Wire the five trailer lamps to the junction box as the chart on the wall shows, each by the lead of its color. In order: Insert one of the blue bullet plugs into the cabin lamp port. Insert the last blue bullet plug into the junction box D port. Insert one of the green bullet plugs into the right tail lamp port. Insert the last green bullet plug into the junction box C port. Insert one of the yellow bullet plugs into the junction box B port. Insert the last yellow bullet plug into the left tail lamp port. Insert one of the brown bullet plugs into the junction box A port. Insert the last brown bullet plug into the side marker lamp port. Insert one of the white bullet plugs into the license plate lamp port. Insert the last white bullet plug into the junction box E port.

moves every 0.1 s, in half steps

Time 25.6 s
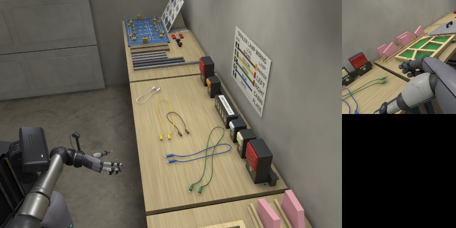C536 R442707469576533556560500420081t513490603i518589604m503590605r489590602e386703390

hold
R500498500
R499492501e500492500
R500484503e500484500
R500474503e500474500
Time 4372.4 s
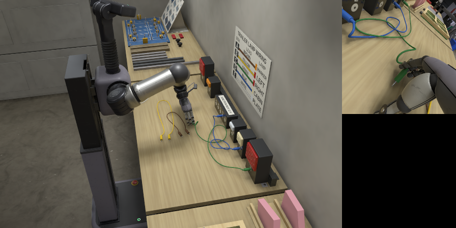C536 R522748590522597503513500401081t512489603i518589604m504591605r489590602e506661554

R470454508502500477500
R460456495504500467500
R457462487504500462500m500499500
R457468484505500460500
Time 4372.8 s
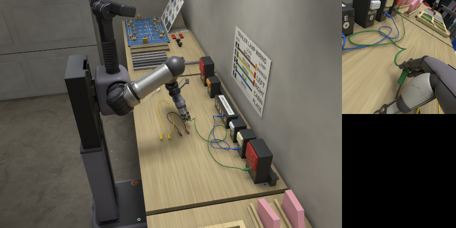C536 R516741589541591505513500401081t512489603i518590604m503590605r489590602e503654556

R463474484505502466500
R473480488502500474500
R483488492501500484500
R491494497
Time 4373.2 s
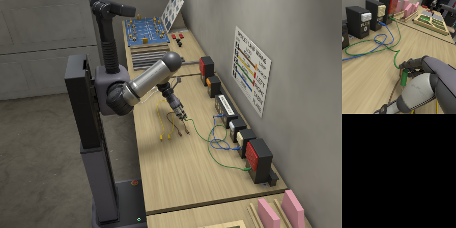C536 R512737587554584507513500401081t512489603i518590604m503590605r489590602e499650559

hold
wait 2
Rm500500501
hold
hold
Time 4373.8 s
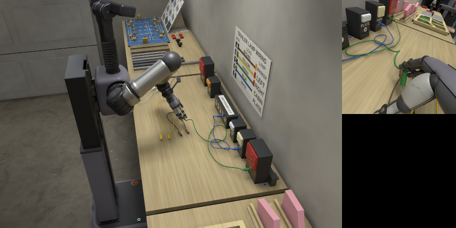C536 R512737587554584507513500401081t512489603i518590604m503590605r489590602e499650559

hold
hold
hold
hold
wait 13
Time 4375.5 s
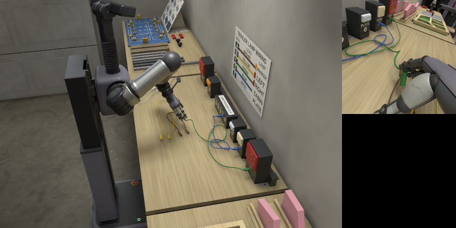C536 R512737587554584507513500401081t512489603i518590604m503590606r489590602e499650559

hold
hold
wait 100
R504502504500500503500
R513504510499500507500
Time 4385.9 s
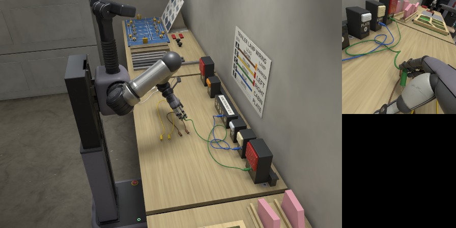C536 R512737587554584507513500401081t512489603i518590604m503590606r489590602e499650559

R527512521497500514500
R540518530498500520500
R550524540496500527500
R556526543498500531500m500500499
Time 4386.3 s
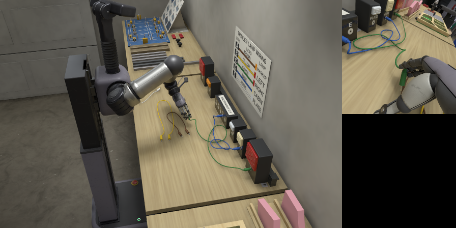C536 R519741593542591505513499401081t512489603i518590604m503590606r489590602e501654559

R556526543498500531500
R550528540498500526500
R540530533499500518500
R529532525499500510500i500499500
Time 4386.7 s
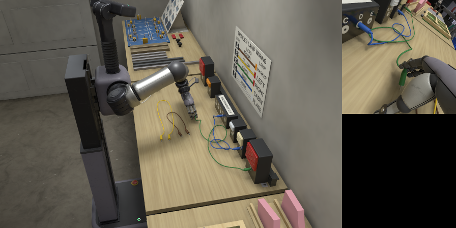C536 R527746599528596503512500401081t512489603i518590604m503590605r489590602e504663561

R517530514500500506500
R510524507
R504514504
hold
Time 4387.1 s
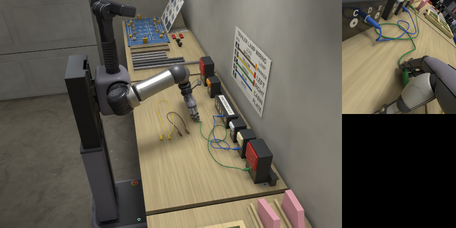C536 R530750601525597503512500401081t512489603i518589604m503590605r489590602e504667563

Ri499499500
hold
Ri499497501m501500501
Ri500496501
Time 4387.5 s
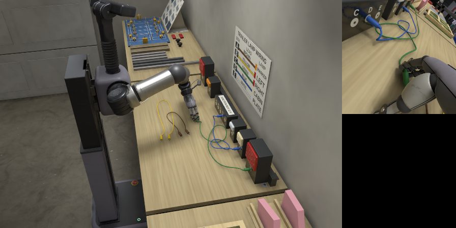C536 R530751601526597503512500401081t512489603i518588604m503589605r489590602e504667563

Ri500494502
Ri499488504m500510498r499510496
Rm500519493r498518492
Rm500519493r498518491
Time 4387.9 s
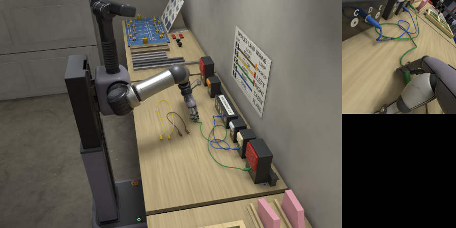C536 R530751601526597503512500401081t512489603i517577608m504602602r488603597e504667563

Rm500514494r498513492
Rm500509496
Rm500507497
Rm500505498
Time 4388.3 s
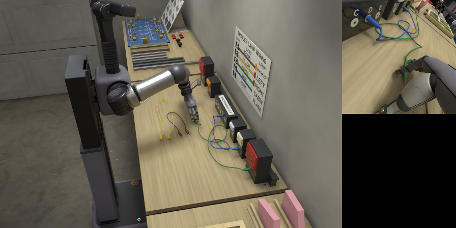C536 R530751601526597503512500401081t512489603i517574608m504615597r487612591e504667563

hold
hold
hold
R499490507
R496482516
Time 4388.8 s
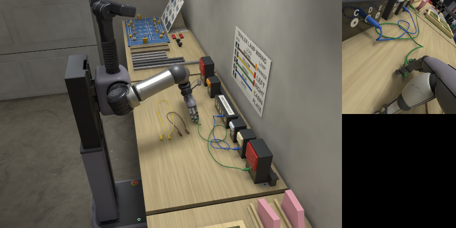C536 R530750601526597503512500401081t512489603i517574608m504617596r487612591e504667563

R493468524500500497500
R491460527500500494500
R488452524501500484500
R483450517502500477500
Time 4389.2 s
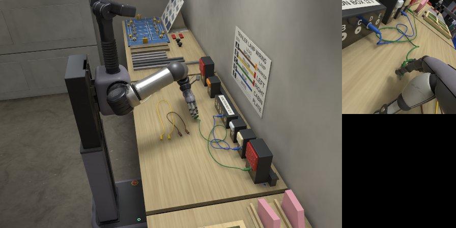C536 R529744606529596504512500401081t512489603i517574608m504617596r487612591e502664566

R485456510502500477500
R489468506503500483500
R494482503501500490500
hold
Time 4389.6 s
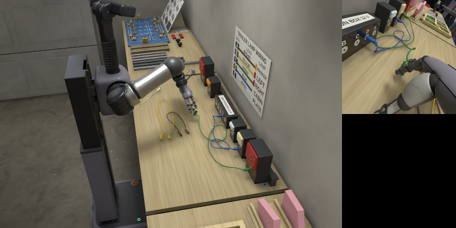C536 R527738607540592505512500401081t512489603i517574608m504617596r487612591e500660567

hold
hold
hold
hold
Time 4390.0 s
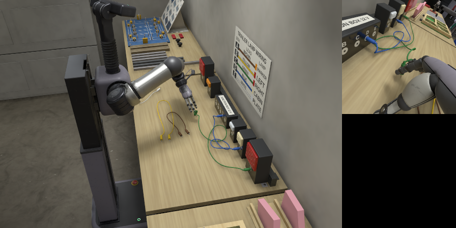C536 R527737607540591505512500401081t512489603i517574608m504617596r487612591e500659567

hold
hold
hold
hold
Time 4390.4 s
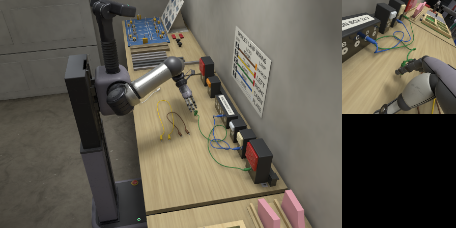C536 R527738607540591505512500401081t512489603i517574608m504617596r487612591e500659567

hold
hold
hold
hold
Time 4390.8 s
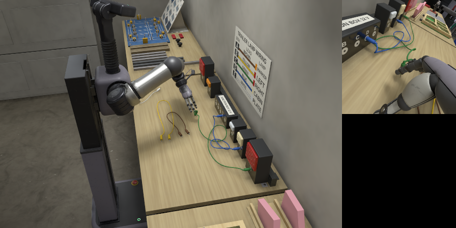C536 R527738607540591505512500401081t512489603i517574608m504617596r487612591e500659567

hold
hold
hold
R500504500500500503500
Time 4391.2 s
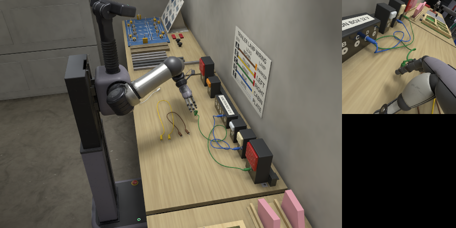C536 R527738607540591505512500401081t512489603i517574608m504617596r487612591e500659567

R500508500500500508500
R500518500497500517500
R501526501496500527500
R504532501495500531500
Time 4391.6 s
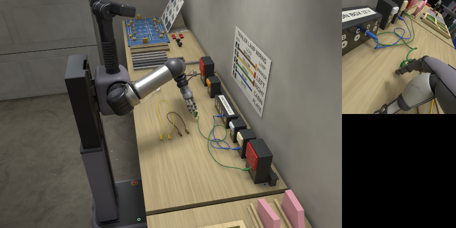C536 R527740607534594504513500401081t512489603i517574608m504617596r487612591e501662566

R504532501496500533500
R503526500498500526500
R501516499497500517500
R500508500499500510500
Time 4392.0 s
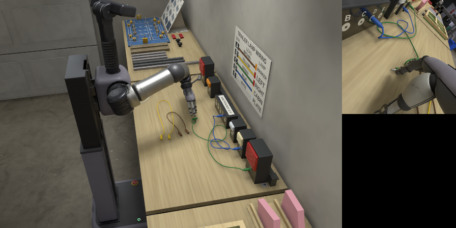C536 R527745607517599502512500401081t512489603i517574608m504617596r487612591e503668566

hold
hold
hold
Ri501508498m500492504r499506495
Ri502500500m500484509r498509491
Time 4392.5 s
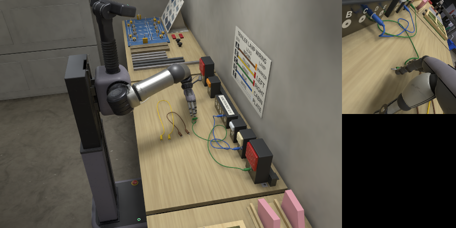C536 R527746607514599502512500401081t512489603i517575608m504615597r487614590e503669567

Ri502500500m500483508
Rm500486505
Rm500491502r500502498
Rm500492501
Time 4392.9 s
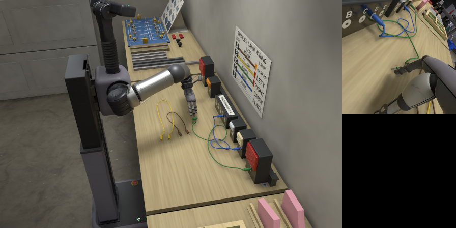C536 R527746607514599502512500401081t512489603i518573608m504597605r485621582e503669566

Rm500494500
hold
hold
R497488500
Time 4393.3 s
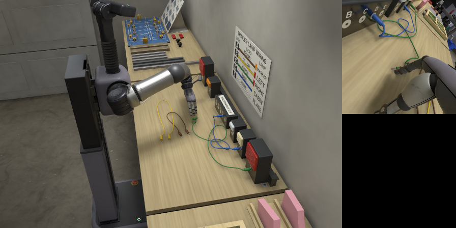C536 R527746607514599502512500401080t512489603i519573608m504590605r485622582e503669566

R494474497500498497500
R491464489500490494500
R491462478501480490500
R492472468504470487500
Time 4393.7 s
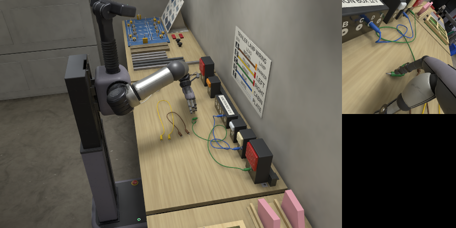C536 R527740605518598504520500402080t512489603i519573608m504590605r485622582e503663564

R494482463504466484500
R495492459504462484500
R495496459505462483500
R495496459507460484500
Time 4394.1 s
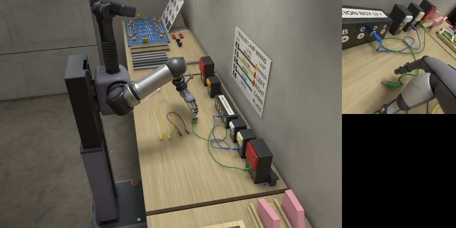C536 R526739599525596510539500408080t512489603i519573608m504590605r485622582e503655556

R495496459508460486500
R495496459510460484500
R495496459510462484500
R494496461511462486500
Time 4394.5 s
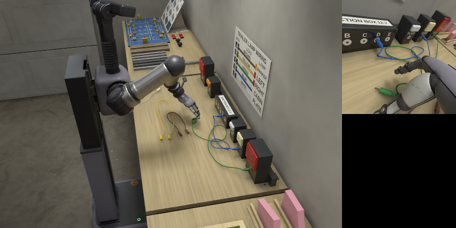C536 R526738591530592524563500422080t512489603i519573608m504590605r485622582e503649547

R494496461512462487500
R495496459512460487500
R495496459511460488500
R495496462513464490500
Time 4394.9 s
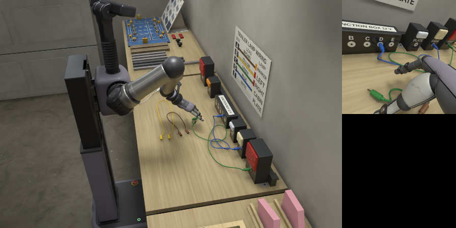C536 R525737585530588538580500439080t512489603i519573608m504590605r485622582e502645536

R495496468513468493500
R495498476510476493500
R497498486507482496500
R498498493
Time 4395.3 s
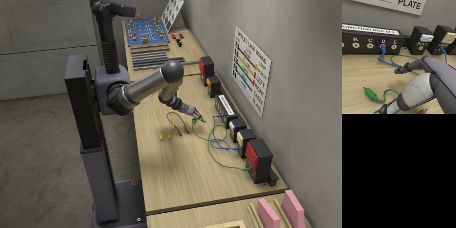C536 R524737581526584548588500452080t512489603i519573608m504590605r485622582e501644526

hold
hold
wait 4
R499500504
hold
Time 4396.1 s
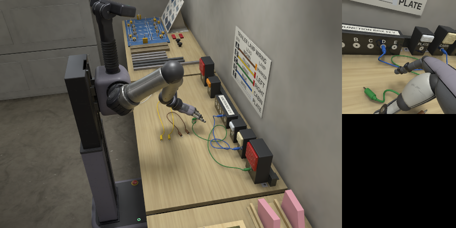C536 R524737580526584548588500452080t512489603i519573608m504590605r485622582e500644525

hold
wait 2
Ri499502499m500499500
Ri498506499m500485499r500492507
Ri496511497m500460488r502459520
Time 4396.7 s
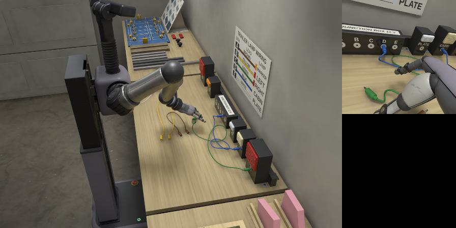C536 R524737581526584548588500452078t512489603i518574608m504586605r485620583e501644525

Ri496514496m501454471r505424504
Ri496511496m501465461r506425471
Rm502485470r504454456
Ri499506498
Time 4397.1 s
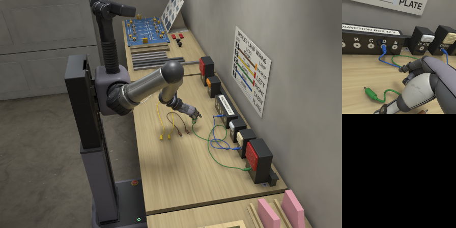C536 R524737581526584548588500452059t512490603i513584606m505539572r491539577e501644525

Rm500499495
Rr500500496
hold
Rt500505501i500497501
Rt501510499i500491498
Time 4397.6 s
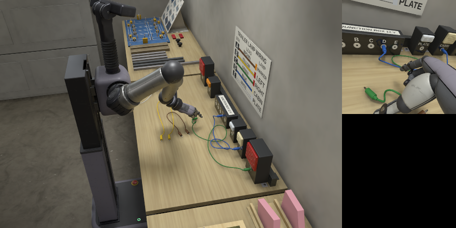C536 R524737581526584548588500452059t513490603i513588604m505537563r491534556e501644525

Rt500514494i500488494
Rt500514488i500488488
Rt500511488i500490488
Rt501511493i501490493
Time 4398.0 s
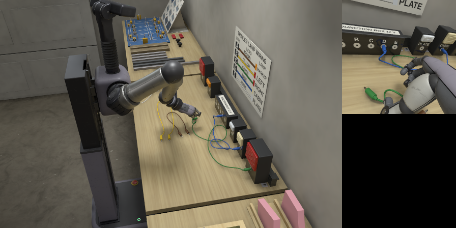C536 R524737581526584548588500452031t513509592i513569593m505537563r491534556e501644525

Rt501510497i501489497
Rt500508499i501490500
Rt500503499i501495500
Ri501496500
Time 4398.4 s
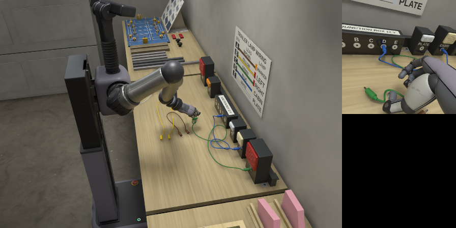C536 R524737581526584548588500452018t514518591i514559592m505537563r491534556e501644525

hold
Rt500501500i500498500
Rt501504500
hold
Rt500504499i500495498m500500499r500500499
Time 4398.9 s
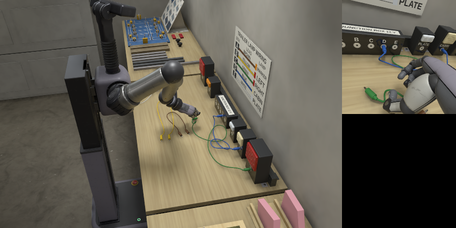C536 R524737581526584548588500452014t514520590i514557592m505537563r491534556e501644525

Rt500501500i500499500r501500500
Rt500503499i501497499
R499504501497500500500t500500501i500502501m500500501
R499510501494500503500
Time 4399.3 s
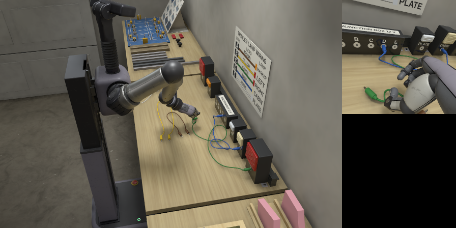C536 R524738581526584547588500452011t514523590i515555591m505536562r492534556e501644525

R499520501490500504500r499500500
R499526501487500507500
R499532501483500509500
R500534500483500509500
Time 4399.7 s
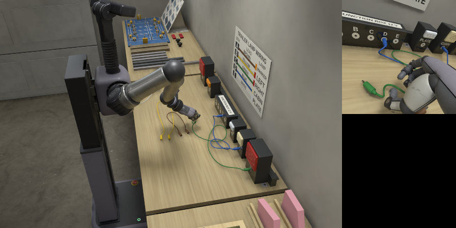C536 R524743581522589540588500452012t514522591i515557592m505537563r491534556e502645529

R499530501485500507500
R499522501489500506500
R499514501493500504500
hold
